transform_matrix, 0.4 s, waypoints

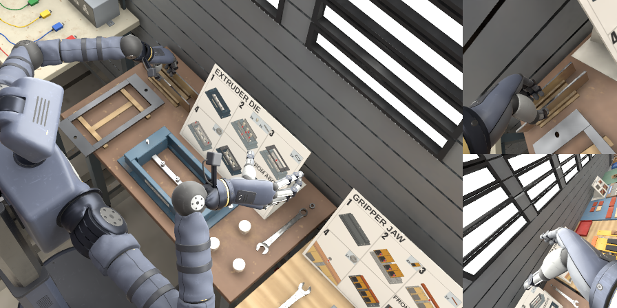R 429 -392 1480, 86 32 -39, 36 -93 3, 96, tips 15 -12 123, 21 106 124, 4 106 125, -13 107 122, -28 104 102. L 619 278 945, 0 0 -100, -99 15 0, 28, tips 15 -25 125, 21 -68 126, 4 -68 125, -12 -68 122, -27 -71 109. Base. Camera -118 -780 2677, 36 34 -87, 76 -65 6
right matrix: 0.358 0.364 0.860 0.429 0.169 -0.931 0.324 -0.392 0.918 0.030 -0.394 1.480; gripper: 0.096; thumb: 0.015 -0.012 0.123; index: 0.021 0.106 0.124; middle: 0.004 0.106 0.125; ring: -0.013 0.107 0.122; little: -0.028 0.104 0.102
left matrix: -0.154 -0.988 -0.001 0.619 -0.988 0.154 0.000 0.278 0.000 0.001 -1.000 0.945; gripper: 0.028; thumb: 0.015 -0.025 0.125; index: 0.021 -0.068 0.126; middle: 0.004 -0.068 0.125; ring: -0.012 -0.068 0.122; little: -0.027 -0.071 0.109
base: 0.000 0.000 0.000

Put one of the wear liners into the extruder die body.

right matrix: 0.359 0.362 0.861 0.429 0.166 -0.932 0.323 -0.393 0.919 0.027 -0.394 1.480
left matrix: -0.154 -0.988 0.000 0.620 -0.988 0.154 0.000 0.278 0.000 0.000 -1.000 0.938; gripper: 0.020; thumb: 0.015 -0.031 0.123; index: 0.021 -0.064 0.125; middle: 0.004 -0.065 0.124; little: -0.027 -0.069 0.109
